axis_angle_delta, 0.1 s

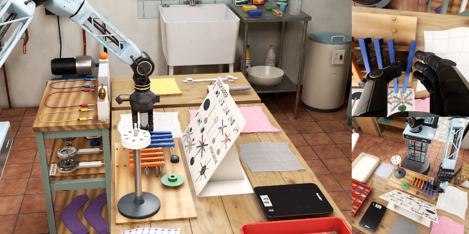R 631 420 865, 0 5 -100, 3 100 5, 18, tips 0 -22 176, 30 20 178, 0 20 178, -30 20 178. Camera 499 -1281 1714, 14 90 -42, 99 -15 0

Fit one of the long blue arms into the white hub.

position: 0.0 0.0 -0.1; gripper: 1.9; thumb: 0.0 0.0 0.0; index: 0.0 0.0 0.0; middle: 0.0 0.0 0.0; ring: 0.0 0.0 0.0
